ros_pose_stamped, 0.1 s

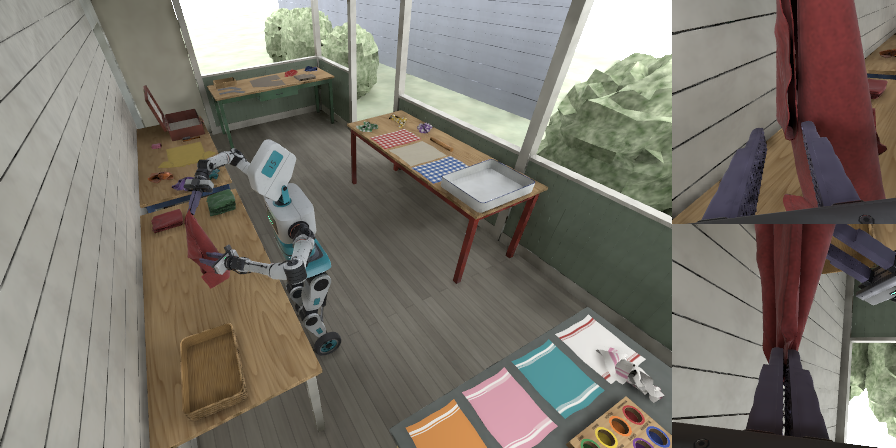R 509 -17 591, 50 73 -47, -82 57 0, 3. L 522 83 373, 61 -77 -21, -78 -62 0, 36. Base. Camera 389 1420 1506, -31 -71 -64, -90 44 -5
right_pose: {position: {x: 0.5085, y: -0.0173, z: 0.5910}, orientation: {x: -0.398, y: 0.759, z: 0.240, w: 0.456}}
right_gripper: {position: 0.0032}
left_pose: {position: {x: 0.5216, y: 0.0827, z: 0.3731}, orientation: {x: 0.701, y: -0.338, z: 0.565, w: 0.275}}
left_gripper: {position: 0.0363}
base: {forward: 0.0000, left: 0.0000, turn_left: 0.000}

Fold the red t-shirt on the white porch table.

right_pose: {position: {x: 0.5090, y: -0.0181, z: 0.5911}, orientation: {x: -0.398, y: 0.759, z: 0.240, w: 0.457}}
right_gripper: {position: 0.0056}
left_pose: {position: {x: 0.5296, y: 0.0665, z: 0.3691}, orientation: {x: 0.701, y: -0.338, z: 0.565, w: 0.275}}
